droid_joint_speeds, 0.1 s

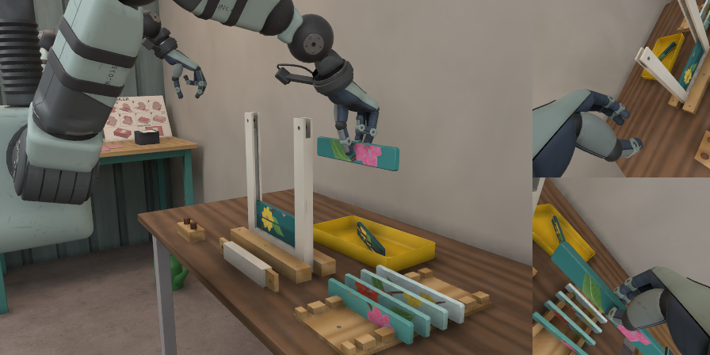R joints 166 32 17 102 36 -23 -31, 529 -301 302, 0 0 -100, 100 0 0, 6, tips 12 30 105, 20 48 106, 5 48 105, -8 35 49. L joints 167 50 51 101 72 -33 -58, 446 269 385, -1 0 -100, -94 34 1, 30, tips 13 -18 104, 20 -61 105, 5 -61 105, -8 -34 55. Torso joints 598. Base. Camera 20 -910 422, 47 86 -21, 87 -49 -3

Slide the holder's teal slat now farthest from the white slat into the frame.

[-0.07, -0.46, 0.24, -0.59, 0.10, -0.57, 0.13, 1.00, 0.000, 0.000, 0.000, 0.000, 0.000, 0.000, 0.000, 0.000, 0.000, 0.000, 0.000, 0.000, 0.00, 0.00, 0.00, 0.00, 0.00, 0.00, 0.00, 0.63, 0.000, 0.000, 0.000, 0.000, 0.000, 0.000, 0.000, 0.000, 0.000, 0.000, 0.000, 0.000, 0.000, 0.000, 0.000, 0.00]
